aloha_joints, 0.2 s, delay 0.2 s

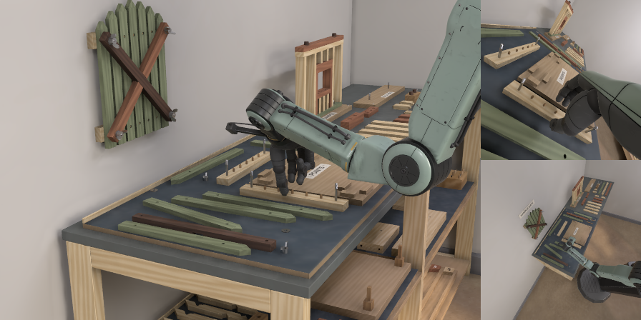R joints 42 14 92 -44 -94 71, 373 -456 62, -7 -12 -99, -51 -85 14, 42, tips 20 26 149, 31 87 150, 8 87 150, -13 48 80. Torso joints 726. Base. Camera 519 1037 580, -2 -96 -29, -100 3 -2
[0.725, 0.246, 1.600, -0.769, -1.637, 1.243, 0.37, 0.020, 0.026, 0.149, 0.031, 0.087, 0.150, 0.008, 0.087, 0.150, -0.013, 0.048, 0.080, 0.726, 0.000, 0.000, 0.000]

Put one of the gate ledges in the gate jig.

[0.723, 0.237, 1.548, -0.774, -1.591, 1.288, 0.37, 0.020, 0.026, 0.149, 0.031, 0.087, 0.150, 0.008, 0.087, 0.150, -0.013, 0.048, 0.080, 0.726, 0.000, 0.000, 0.001]
